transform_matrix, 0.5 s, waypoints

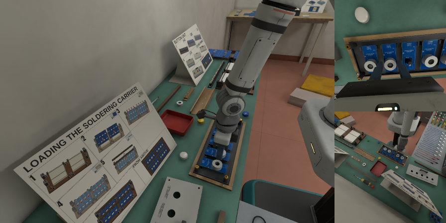R 441 145 835, 0 0 -100, -11 -99 0, 42. Base. Camera 451 613 1370, 30 -73 -61, -94 -33 -6
matrix: 0.994 -0.113 0.001 0.441 -0.113 -0.994 0.001 0.145 0.000 -0.001 -1.000 0.835; gripper: 0.042
base: 0.000 0.000 0.000

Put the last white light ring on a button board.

matrix: 0.994 -0.113 0.001 0.470 -0.113 -0.994 0.001 0.111 0.000 -0.001 -1.000 0.874; gripper: 0.046
